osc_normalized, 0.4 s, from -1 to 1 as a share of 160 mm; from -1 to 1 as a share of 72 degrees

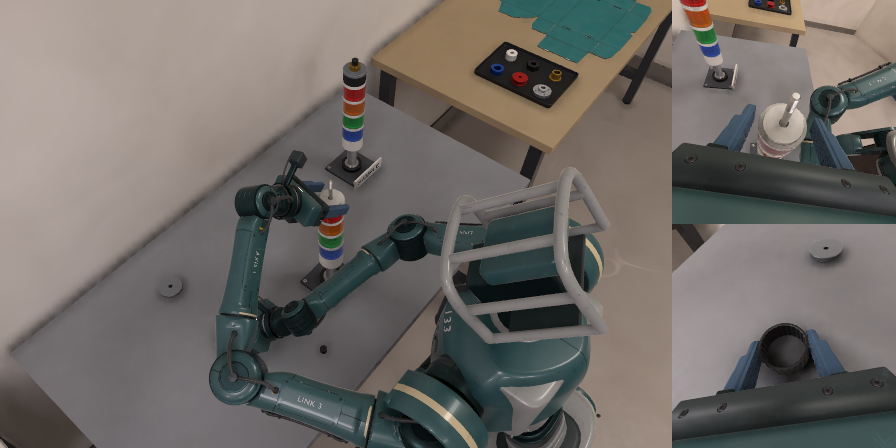R 551 228 18, 71 41 -58, 51 -86 0, 55. L 468 -38 318, -14 -81 -57, -99 17 0, 69. Base. Camera -38 552 1239, 39 -47 -79, -77 -64 0

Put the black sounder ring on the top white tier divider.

[0.000, 0.000, 0.000, 0.000, 0.000, 0.000, 0.14, 0.076, 0.241, -0.005, 0.001, 0.001, 0.014, -0.25, 0.000, 0.000, 0.000]
